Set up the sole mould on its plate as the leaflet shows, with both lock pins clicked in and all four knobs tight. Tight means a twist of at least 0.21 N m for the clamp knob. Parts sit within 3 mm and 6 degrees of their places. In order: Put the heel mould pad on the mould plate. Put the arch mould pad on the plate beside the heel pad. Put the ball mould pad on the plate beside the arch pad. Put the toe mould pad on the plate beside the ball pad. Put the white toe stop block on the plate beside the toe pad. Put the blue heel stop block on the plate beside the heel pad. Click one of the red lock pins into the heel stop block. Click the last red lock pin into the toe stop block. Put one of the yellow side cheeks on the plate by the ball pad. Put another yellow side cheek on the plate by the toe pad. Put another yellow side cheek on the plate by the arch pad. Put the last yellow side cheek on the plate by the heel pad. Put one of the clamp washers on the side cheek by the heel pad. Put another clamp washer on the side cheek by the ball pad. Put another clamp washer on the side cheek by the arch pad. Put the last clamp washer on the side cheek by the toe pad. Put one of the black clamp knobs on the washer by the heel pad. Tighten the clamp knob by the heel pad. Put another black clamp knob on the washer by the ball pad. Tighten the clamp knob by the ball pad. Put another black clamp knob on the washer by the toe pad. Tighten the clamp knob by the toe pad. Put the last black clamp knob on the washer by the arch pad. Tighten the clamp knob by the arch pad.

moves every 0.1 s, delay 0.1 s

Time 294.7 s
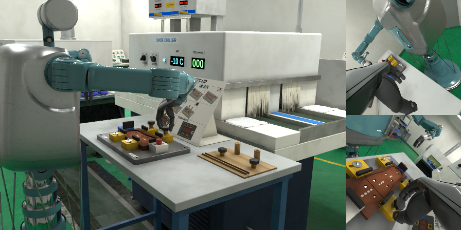C513 R496589580500600500421500561038t515520624i524574625m506574626e497533501 L393572656500600500459500591064t515493624i521413626m504414625e317527670

R499501501500441500500
R499501501499441500500e494498558
R499500501499442499500
R499499501499442498500e489491548
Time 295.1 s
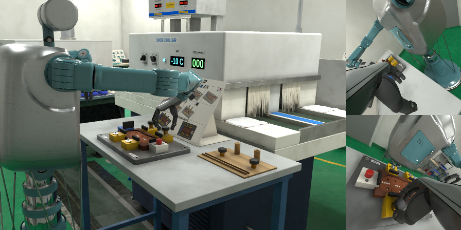C513 R495589580499600501402499481038t515520624i524574625m506574626e495534524 L393572656500600500459500591064t515493624i521413626m504414625e317527670

R500500500499441498500t500501500i500499500m500498500e488483542
R500500500499441498500t500505500i500495500m500494500e488477533
R501499500500443499500e491478523
R501500499499458499500i500495500m500494499
